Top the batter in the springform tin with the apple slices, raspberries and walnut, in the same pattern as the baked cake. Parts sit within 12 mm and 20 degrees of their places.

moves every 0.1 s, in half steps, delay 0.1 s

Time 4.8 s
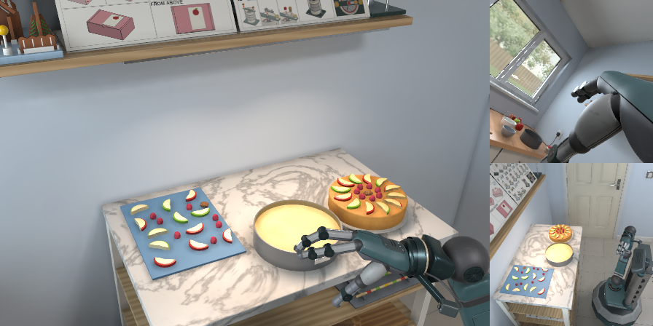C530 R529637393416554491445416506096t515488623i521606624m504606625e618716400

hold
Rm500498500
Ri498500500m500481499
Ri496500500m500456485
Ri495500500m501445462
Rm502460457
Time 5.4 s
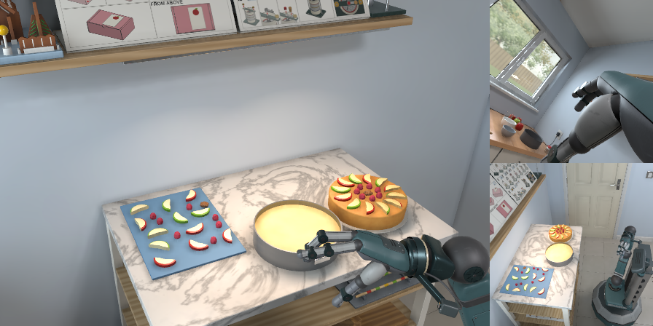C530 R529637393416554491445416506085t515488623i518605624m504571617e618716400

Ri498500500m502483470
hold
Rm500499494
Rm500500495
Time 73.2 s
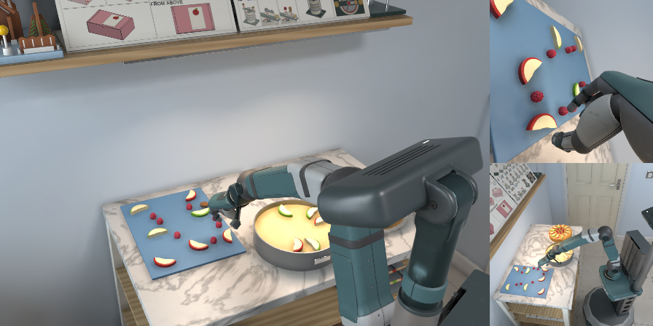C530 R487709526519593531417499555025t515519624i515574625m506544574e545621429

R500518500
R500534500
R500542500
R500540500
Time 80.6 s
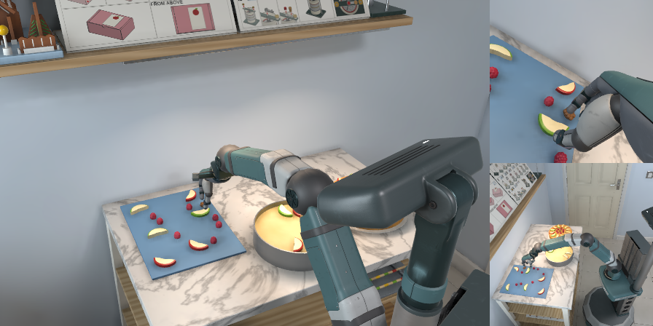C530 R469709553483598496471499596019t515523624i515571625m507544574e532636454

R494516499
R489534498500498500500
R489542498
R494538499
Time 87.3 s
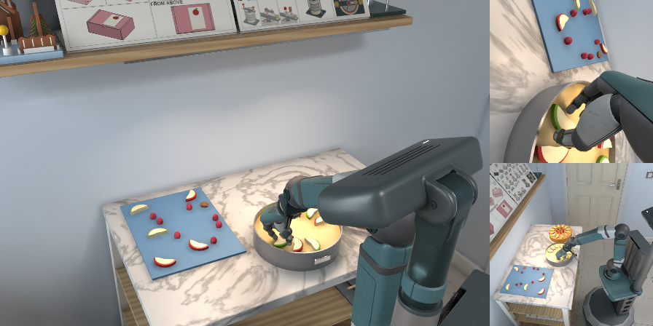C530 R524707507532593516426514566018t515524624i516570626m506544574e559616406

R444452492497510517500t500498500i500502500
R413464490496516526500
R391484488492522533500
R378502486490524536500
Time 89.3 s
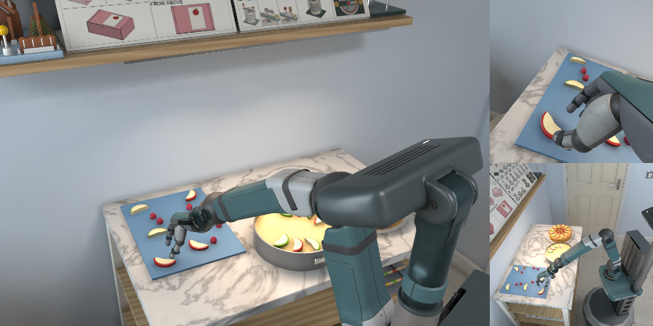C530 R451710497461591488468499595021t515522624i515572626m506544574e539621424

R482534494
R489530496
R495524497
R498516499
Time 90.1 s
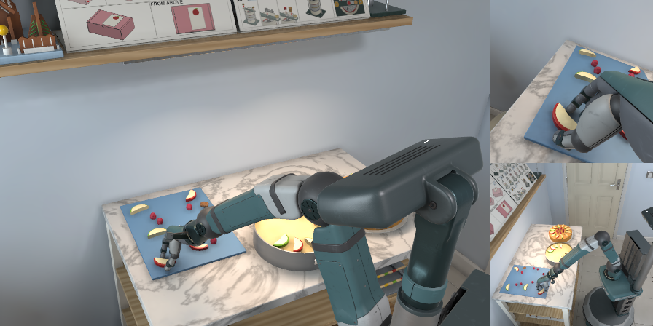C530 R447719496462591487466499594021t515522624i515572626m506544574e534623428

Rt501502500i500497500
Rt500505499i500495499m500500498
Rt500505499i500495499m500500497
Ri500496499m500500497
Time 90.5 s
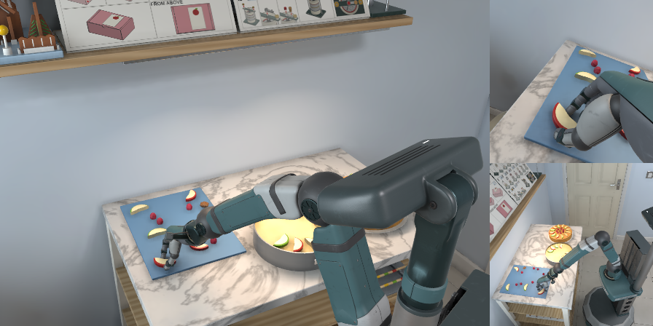C530 R447719496462591487466499594014t515526624i515567625m506544573e534623428

Rt500497500i500501500m500500502
Rt500501500i500498500m500500501
Rm500500499
Rm500500497
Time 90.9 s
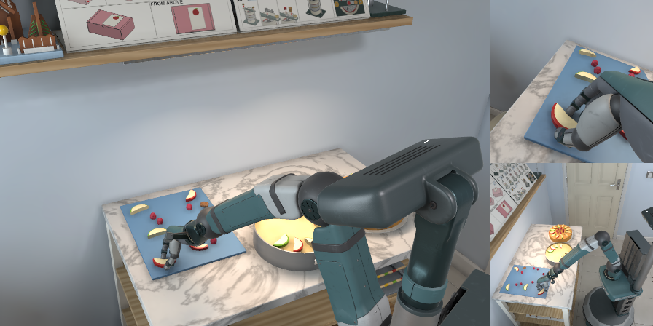C530 R447719496462591487466499594013t515527624i515566625m506544573e534623428

Rt500503500i500496499m500500497
R500502500
Rm500500498
Rt500504499
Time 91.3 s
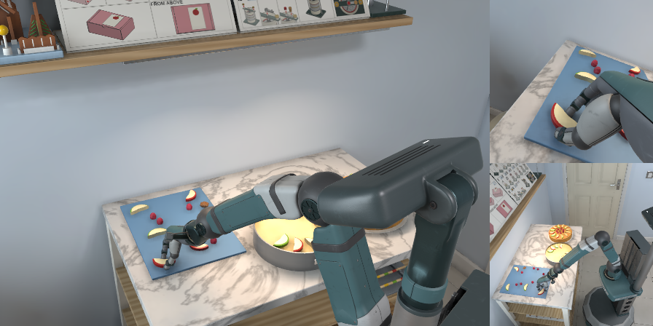C530 R447719496462591487466499594012t515527624i515564625m506544569e534623428

R500498500
R502488501501498498500
R506472501502496497500
R521454503505488484500
R540444507507476469500
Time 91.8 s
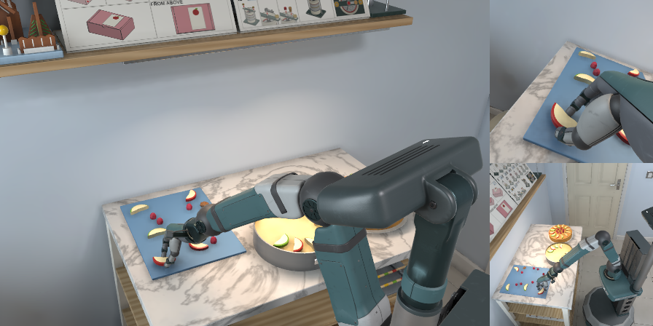C530 R448717496463592487465499594011t515528624i515564625m506544568e536622427

R558448512509462457500
R571458514508452447500
R578468514505444445500
R581476516501440447500
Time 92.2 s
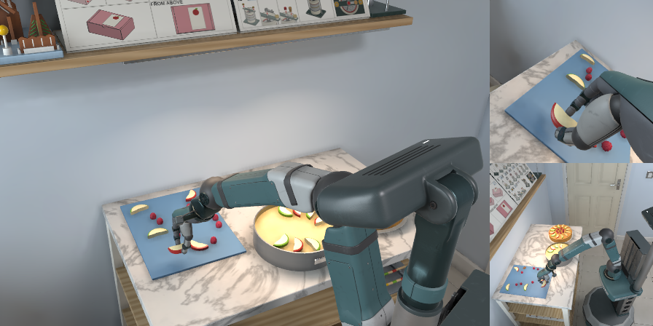C530 R460706498494599488444507582011t515528624i515564625m506544568e541620424

R582482514497438450500
R585484513493436454500
R587486515489434456500
R587488515486432461500
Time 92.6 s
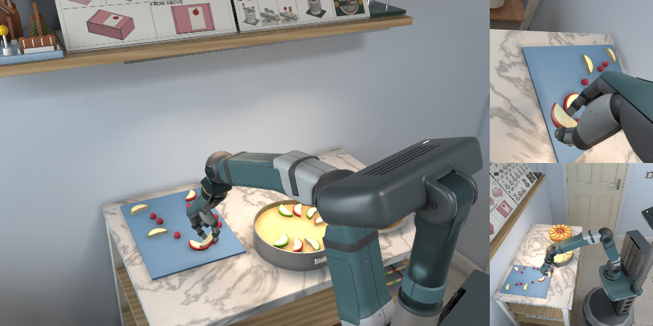C530 R479702501534594493420532551011t515528624i515564625m506544568e541621427

R589490516481432465500
R593492516476432470500
R596492515471430474500
R596492515467430481500
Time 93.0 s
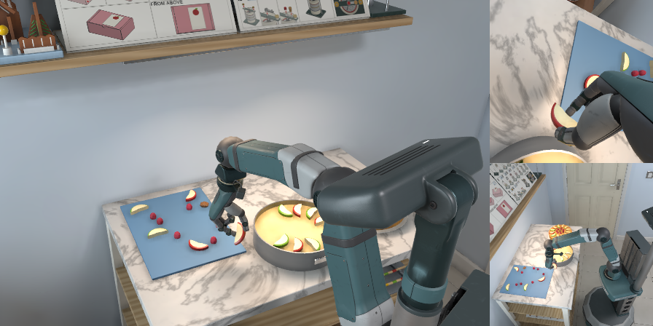C530 R498699504556582505417556504011t515528624i515564625m506544568e541622431

R596494515464432486500
R597494513460434493500
R598494514456438499500
R598496514454440507500
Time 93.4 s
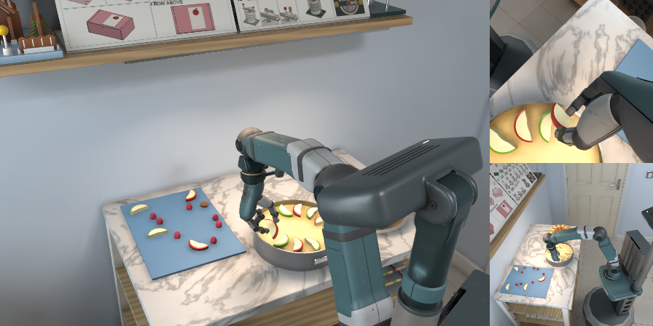C530 R519697507559579515435558451011t515528624i515564625m506544568e543624438

R599500517452442514500
R597500516452446522500
R592506518456454527500
R580512515461462530500
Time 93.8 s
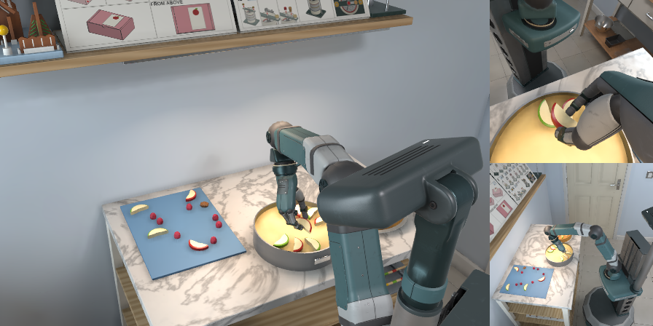C530 R540696511545589510460530413011t515528624i515564625m506544568e548628447

R554516511471474525500
R529518506482486515500
R509512501
hold
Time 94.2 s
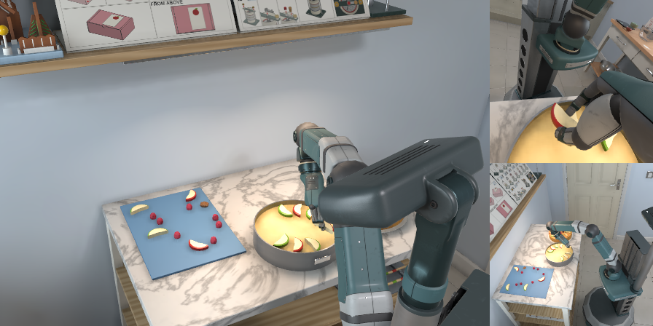C530 R553699513527596497476504403011t515528624i515564625m506544568e553633456

hold
R497500501
hold
R499510502499498502500
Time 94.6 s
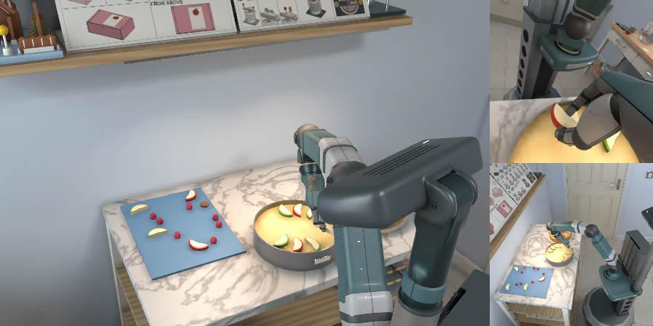C530 R553700513527596496476503403011t515528624i515564625m506544568e553633456

R499524502498494503500
R499536502498494503500
R499538502
R498532499
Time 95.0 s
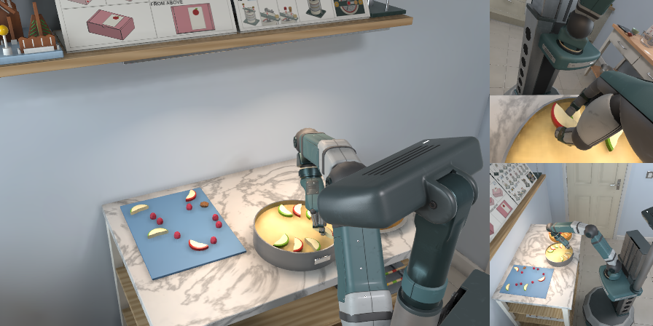C530 R553704513525597496479502402011t515528624i515564625m506544568e553634457

R500520500500500500500
R500510500t500502500i500498500
Rt500501500i500500501
Rt500498500i500502500
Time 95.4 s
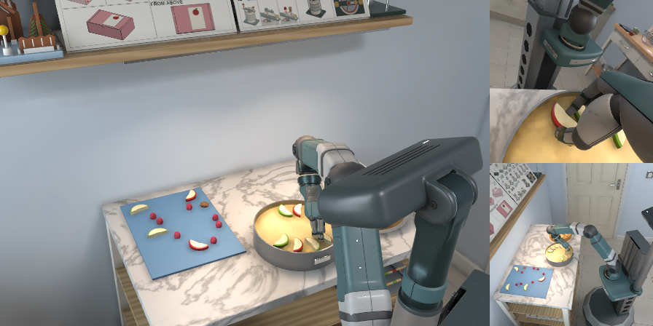C530 R553709513525597496479501402011t515528624i515565625m506544568e552635459

Rt500497500i500503500
Ri500502499
Ri500502500m500500502
Ri500502500
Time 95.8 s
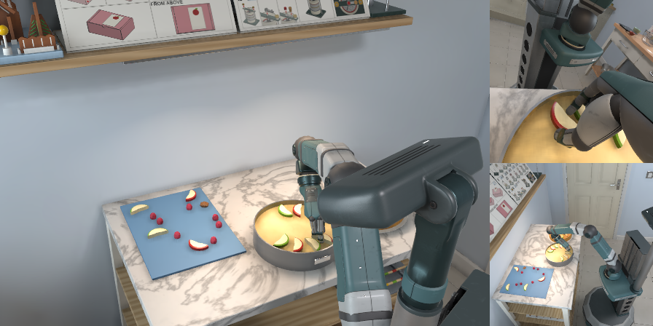C530 R552709513525597496479501402016t515525624i515568625m506544569e552635459

Rm500500502
Rt501499500m500500502
Rm500500502
Rm500500502
Rm500500502
Rm500500502
R500494500
R500480500
R489466498506506494500t500497500i500503500
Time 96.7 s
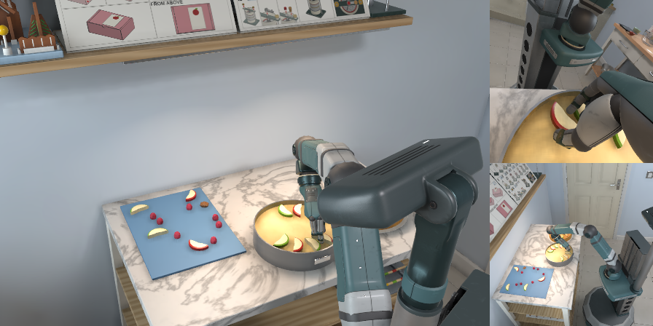C530 R552709513525597496479501402017t515524624i515570625m507543573e552635459

R470456496516518481500
R450458498528532472500i500502500
R436470499537542469500
R429484497543552470500
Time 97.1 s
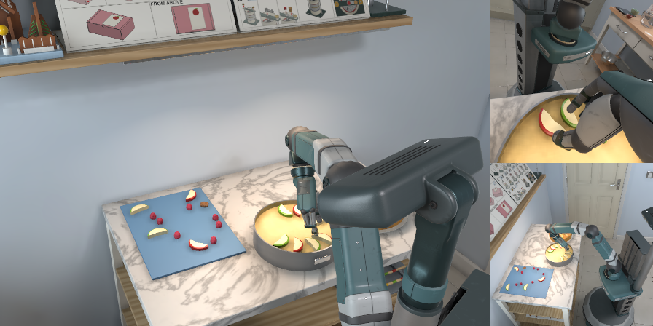C530 R547701513536593503468515406021t515522624i515572625m507543574e550632454

R428492499543558475500
R432496501544562482500
R433500502542564488500
R436500502541566494500
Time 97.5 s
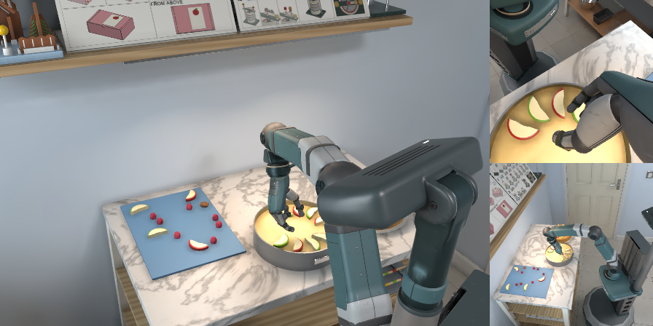C530 R532698513557582511442549435021t515521624i515572625m507543574e545627446

R438502503538566499500
R439502505536568505500
R439504505533570511500
R439504505530570516500
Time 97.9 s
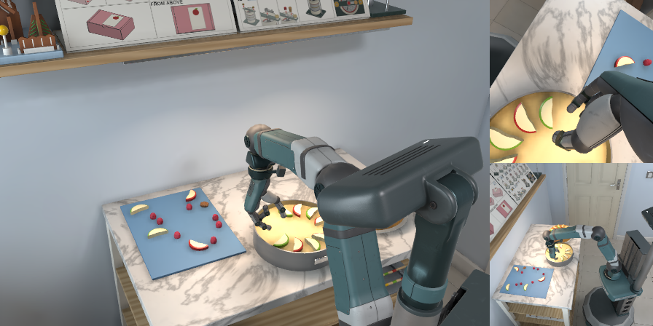C530 R518698513562578504423562484021t515521624i515572625m507543574e544625439

R441504505528570519500
R442504503527570525500
R441506502524570530500
R441508502522568534500
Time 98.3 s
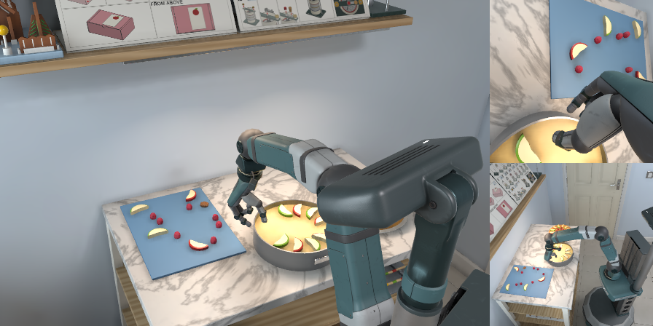C530 R505699514549587491421549537021t515521624i515572625m507543574e544622434

R442510500517566538500
R443510498515566541500
R444510499513564545500
R444514499509560547500
